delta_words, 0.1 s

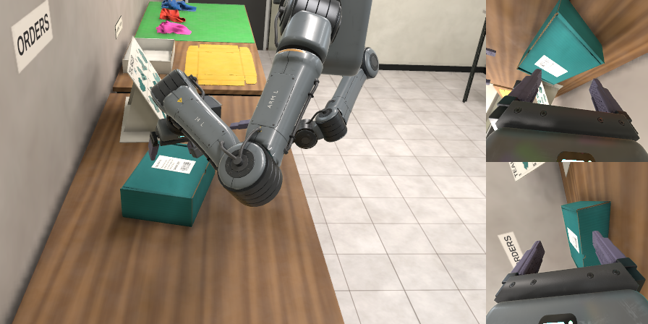R 20 714 1393, -95 26 17, 26 97 -4, 94. L -152 639 1180, -22 85 48, -91 0 -42, 94. Base. Camera 863, 2 49 87, 100 -5 0

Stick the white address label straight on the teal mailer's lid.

done
